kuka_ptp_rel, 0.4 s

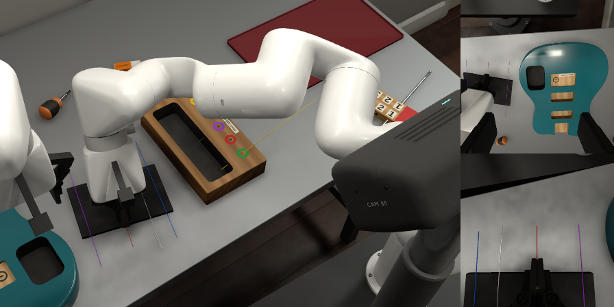R joints 56 34 -16 82 31 85 -136, 388 124 55, -46 9 -88, 19 98 0, 0. L joints 58 -45 -28 119 -20 101 -147, 338 299 288, 0 0 -100, 0 100 0, 89. Camera -248 387 1164, 47 -37 -80, -54 -84 7

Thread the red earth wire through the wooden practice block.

R: PTP_REL {A1 -1.07, A2 -1.93, A3 -0.02, A4 -0.48, A5 -0.94, A6 2.44, A7 0.17}
